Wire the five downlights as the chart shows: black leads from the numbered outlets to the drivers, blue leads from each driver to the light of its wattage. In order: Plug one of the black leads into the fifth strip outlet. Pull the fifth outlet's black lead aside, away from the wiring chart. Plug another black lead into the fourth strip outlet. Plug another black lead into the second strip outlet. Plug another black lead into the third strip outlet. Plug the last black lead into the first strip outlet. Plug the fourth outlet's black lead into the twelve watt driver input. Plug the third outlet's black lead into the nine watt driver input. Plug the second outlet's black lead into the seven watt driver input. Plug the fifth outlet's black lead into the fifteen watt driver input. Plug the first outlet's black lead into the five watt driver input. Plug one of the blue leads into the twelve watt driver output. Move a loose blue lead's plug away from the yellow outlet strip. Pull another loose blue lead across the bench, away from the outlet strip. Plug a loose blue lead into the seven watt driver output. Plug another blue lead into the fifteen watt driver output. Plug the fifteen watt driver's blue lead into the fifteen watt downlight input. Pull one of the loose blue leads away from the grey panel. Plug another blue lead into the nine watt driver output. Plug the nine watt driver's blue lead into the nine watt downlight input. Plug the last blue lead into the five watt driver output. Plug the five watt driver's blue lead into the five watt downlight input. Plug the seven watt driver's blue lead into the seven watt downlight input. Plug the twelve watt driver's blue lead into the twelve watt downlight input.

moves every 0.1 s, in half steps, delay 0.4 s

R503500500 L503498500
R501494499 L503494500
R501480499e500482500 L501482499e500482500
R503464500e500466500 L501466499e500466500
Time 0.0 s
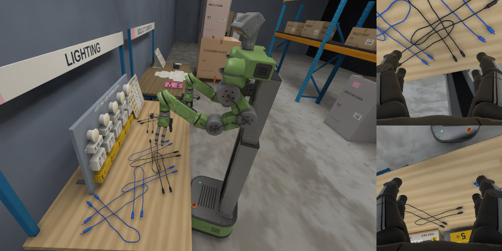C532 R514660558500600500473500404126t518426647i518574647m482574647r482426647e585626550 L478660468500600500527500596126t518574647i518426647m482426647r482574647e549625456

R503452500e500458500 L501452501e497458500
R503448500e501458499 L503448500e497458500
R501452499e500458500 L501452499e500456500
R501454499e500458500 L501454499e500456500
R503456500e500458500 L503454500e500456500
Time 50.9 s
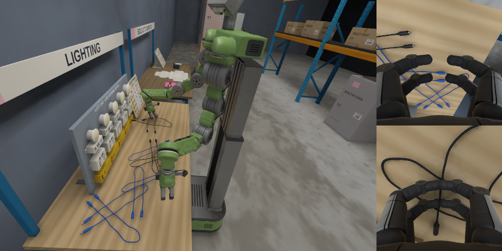C532 R444707598524596513543501410000t519496631i518505632m482507631r482493631e496621566 L491678380500600500517500401022t518519630i518481631m482481631r482519631e532633442

R567502487500518500500
R566502483501518499500
R566502480500518497500
R565504482499518499500
R563504480499518499500
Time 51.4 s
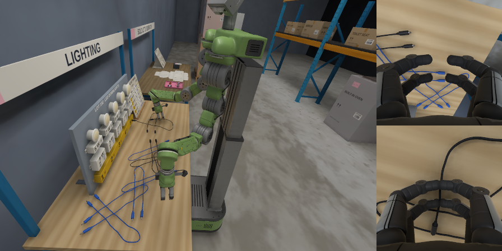C532 R462707596526596507525500403000t519496631i518505632m482507631r482493631e513627563 L491678380500600500517500401022t518519630i518481631m482481631r482519631e532633442

R563504480500518500500
R563504480500516500500
R556502484499514499500
R545502486499512499500
R532502490501508499500
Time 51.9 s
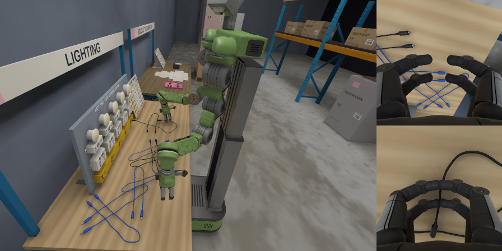C532 R479708590527596502507500400000t519496631i518505632m482507631r482493631e528630557 L491678380500600500517500401022t518519630i518481631m482481631r482519631e532633442

R520502495501504499500
R510500499
hold
hold
hold
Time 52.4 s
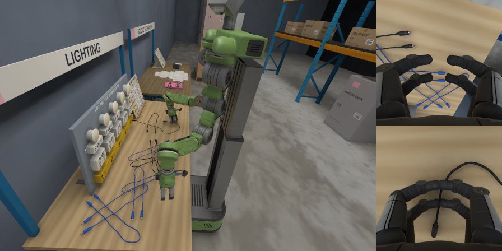C532 R491709586527596500497501400000t519496631i518505632m482507631r482493631e540631551 L491678380500600500517500401022t518519630i518481631m482481631r482519631e532633442

Rt500515489i500476482m500477483r500523483
R501496499t500506493i500486488m500486489r500513489
Rt500493500i500503497m500502497r500498497
R501494501t499486500i500513499m500511499r500488499
R501492501t500487502i500514500m500513500r500487500
R501490501t500491500m500513501r500487501
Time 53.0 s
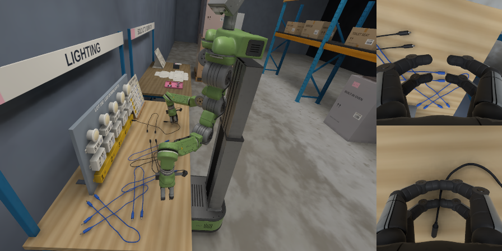C532 R492709586528596500496501400000t519496631i518505632m482507631r482493631e541631551 L491678380500600500517500401022t518519630i518481631m482481631r482519631e532633442

R501482501m500506501r500495501
R503472500m500501500
R503462500r500501500
R501458501r500501500
R500466500m500499500
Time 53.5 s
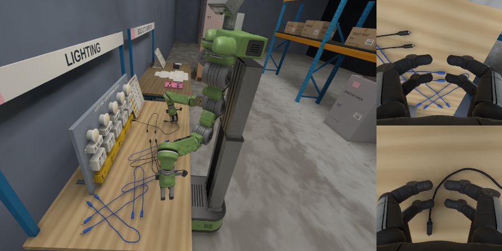C532 R492707586528596500496501400019t519482631i518517630m482518630r482482630e541631551 L491678380500600500517500401022t518519630i518481631m482481631r482519631e532633442

R500480500
R501490501
hold
hold
R479498500499490501500
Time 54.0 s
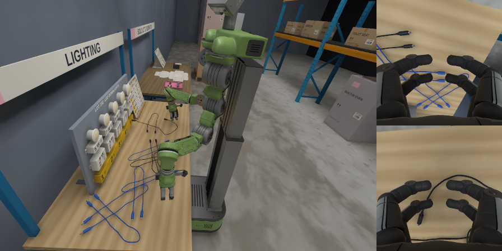C532 R492697586527596500496501400022t519481630i518519631m482519630r482480631e542628550 L491678380500600500517500401022t518519630i518481631m482481631r482519631e532633442

R452496501498478504500
R426496499500464506500
R407494496498454507500
R406492486497450508500
R415492475497446511500
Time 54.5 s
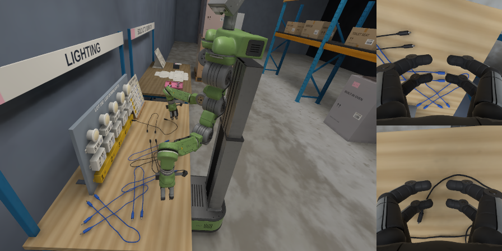C532 R490696586527596500499500400022t519481630i518519631m482519630r482481631e541628551 L491678380500600500517500401022t518519630i518481631m482481631r482519631e532633442

R435492462495442510500
R451490452495438510500
R463492447492438510500
R468492448491438508500
R473492449491438508500
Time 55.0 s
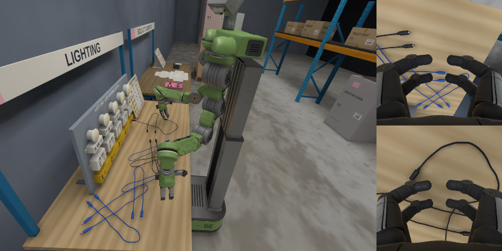C532 R465695582518598509546500411022t519481630i518519631m482519630r482481631e527627555 L490678380500600500517500401022t518519630i518481631m482481631r482519631e532633442

R474492451490438507500
R481498452488438505500
R488504454490438504500
R495518456490440504500
R497536462489442502500
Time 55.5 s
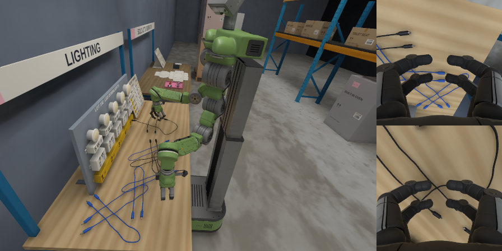C532 R455693569507599510585500447022t519481630i518519631m482519630r482481631e527627553 L491678380500600500517500401022t518519630i518481631m482481631r482519631e532633442

R485556478492452500500
R466566493494466500500
R443550500496480501500
R432526503497492503500
R443508503
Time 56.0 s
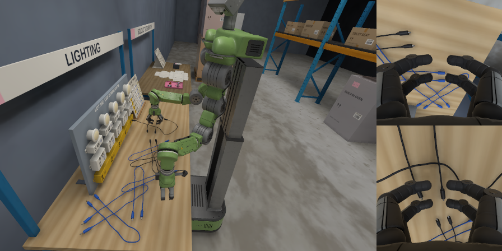C532 R451697556500600503600500503022t519481630i518519631m482519630r482481631e528628552 L491678380500600500517500401022t518519630i518481631m482481631r482519631e532633442

R466500504
R486498502
hold
R503498500
R501498501500500500500
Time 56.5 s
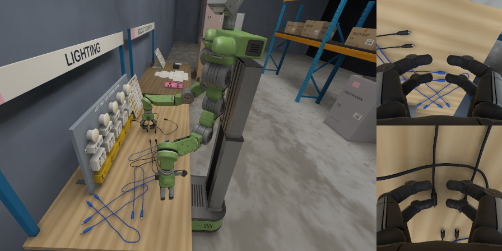C532 R437708555501600500598499521022t519481630i518519631m482519630r482481631e512627553 L490678380500600500517500401022t518519630i518481631m482481631r482519631e532633442

hold
R501502501
R503508500
R504514499500502500500
R504518499
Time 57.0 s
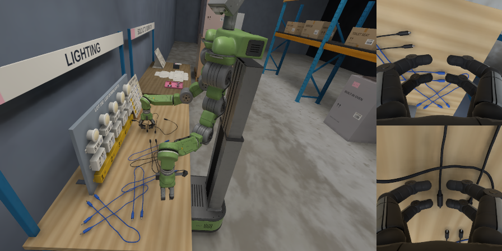C532 R435708555500600500598500521022t519481630i518519631m482519630r482481631e510627553 L491678380500600500517500401022t518519630i518481631m482481631r482519631e532633442

R503518500
R501516501
R501512501
R501506501
hold
